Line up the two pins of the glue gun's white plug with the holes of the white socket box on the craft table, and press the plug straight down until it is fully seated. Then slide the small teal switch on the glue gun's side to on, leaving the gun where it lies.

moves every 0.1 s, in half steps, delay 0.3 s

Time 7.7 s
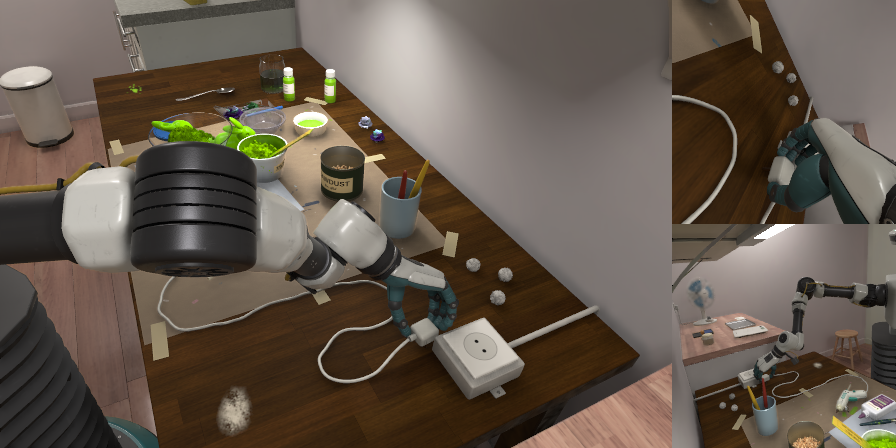C540 R536656373519591462590500544036t515519624i521570625m504571626r488571622l473571609e471561325

Rt503534489i499484496m500492498r500494498
Rt502533489i499482495m500490497l500498500
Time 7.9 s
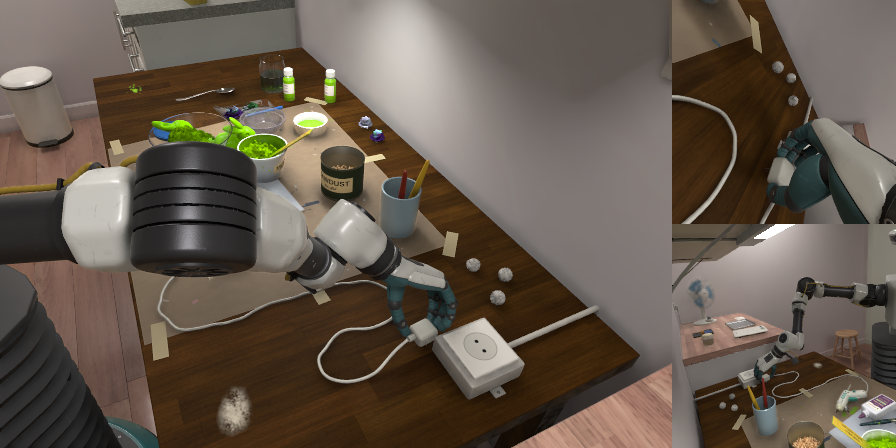C540 R536656373519590462590500544035t515519624i521569625m504570625r488568622l472568609e471561325

R497494500m500489496r501495499
R497488500i500480494l500499500
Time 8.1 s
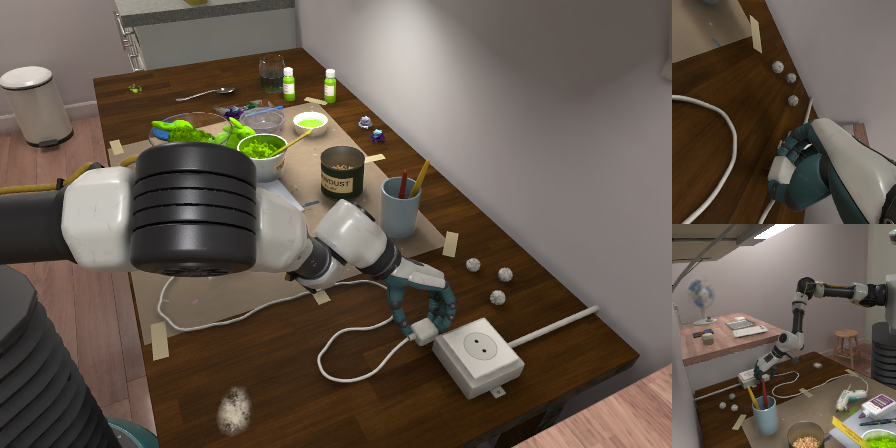C540 R536656373519590462590500544033t516522624i521569625m504570625r487568622l472568609e471561325

R496474499t501532489
R496458499
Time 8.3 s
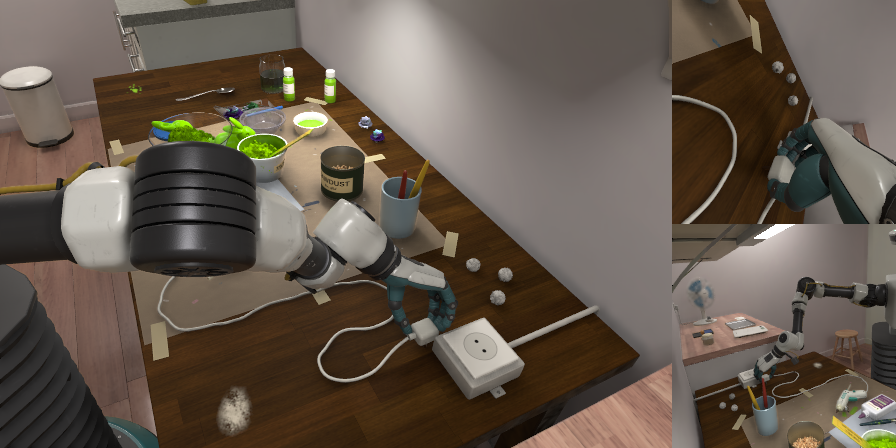C540 R536656373519590462590500544032t516523624i521570625m504571626r487567622l472567609e471561325

R498442499
R502432497
